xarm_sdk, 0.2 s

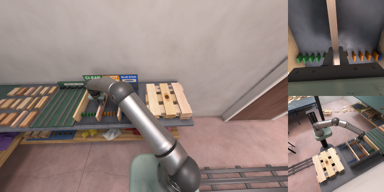R 516 497 82, 0 5 -100, 0 -100 -5, 15. Base. Camera 11 148 739, 67 -2 -74, -3 -100 0
arm.set_servo_cartesian([515.8, 496.6, 81.6, -177.2, -0.3, 0.3])
arm.set_gripper_position(120)
base.move(0.0, 0.0, 0.0)

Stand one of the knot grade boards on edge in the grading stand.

arm.set_servo_cartesian([515.6, 496.6, 80.2, -177.3, -0.4, 0.3])
arm.set_gripper_position(3)
base.move(0.0, -0.2, 0.0)
